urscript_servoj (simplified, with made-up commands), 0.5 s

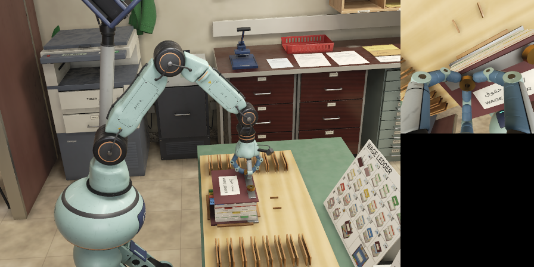R joints -6 23 106 -1 41 155, 459 50 116, 1 1 -100, -85 -52 -1, 26, tips 0 -21 132, 18 10 133, -19 10 133. Torso joints 241. Base. Camera 296 -1515 1058, 0 90 -44, 100 -2 -5
servoj([-0.1018, 0.4031, 1.8444, -0.0184, 0.7196, 2.7035])
rq_move(208)
set_thumb([0.000, -0.021, 0.132])
set_index([0.018, 0.010, 0.133])
set_middle([-0.019, 0.010, 0.133])
set_torso([0.241])
set_base([0.000, 0.000, 0.0000])

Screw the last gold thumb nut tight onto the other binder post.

servoj([-0.1038, 0.4065, 1.8393, -0.0240, 0.7260, 1.7135])
rq_move(194)
set_thumb([0.000, -0.026, 0.132])
set_index([0.022, 0.012, 0.132])
set_middle([-0.022, 0.012, 0.132])
